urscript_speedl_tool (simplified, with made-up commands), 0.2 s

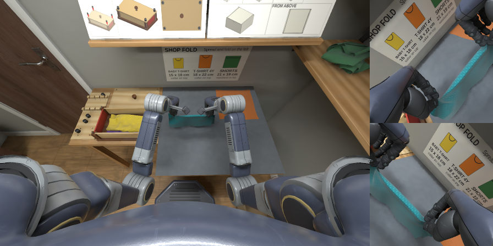R 121 582 394, 0 100 0, -27 0 96, 0, tips 16 32 124, 21 46 124, 7 44 124, -13 47 122, -28 49 109. L -53 582 397, 0 100 -1, -28 0 -96, 0, tips 13 -34 123, 21 -45 124, 6 -44 124, -13 -47 122, -27 -49 109. Base. Head 0 60. Camera 725, 0 87 50, 100 0 0

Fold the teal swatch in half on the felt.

right: speedl(in_tool([-0.004, 0.015, 0.052, 0.00, 0.00, 0.00]), a=5)
right: rq_move(255)
right: set_thumb([0.000, 0.000, 0.000])
right: set_index([0.000, 0.000, 0.000])
right: set_middle([0.000, 0.000, 0.000])
right: set_ring([0.000, 0.000, 0.000])
right: set_little([0.000, 0.000, 0.000])
left: speedl(in_tool([-0.008, -0.016, 0.051, 0.00, 0.00, 0.00]), a=5)
left: rq_move(255)
left: set_thumb([0.000, 0.000, 0.000])
left: set_index([0.000, 0.000, 0.000])
left: set_middle([0.000, 0.000, 0.000])
left: set_ring([0.000, 0.000, 0.000])
left: set_little([0.000, 0.000, 0.000])
set_base([0.000, 0.000, 0.00])
set_head([0.00, 0.00])
